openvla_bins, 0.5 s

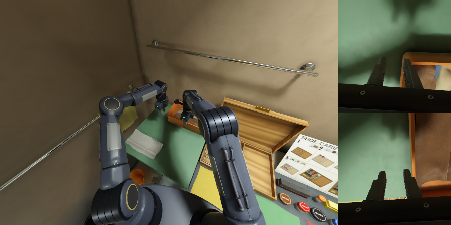R 116 69 778, 0 70 71, 50 -62 61, 30. L -51 -5 856, 2 68 74, 50 -64 58, 30. Base. Head 15 45. Camera 736, 0 -70 -71

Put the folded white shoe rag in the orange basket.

77 143 125 128 128 128 79 75 144 123 124 126 130 78 128 128 128 128 128
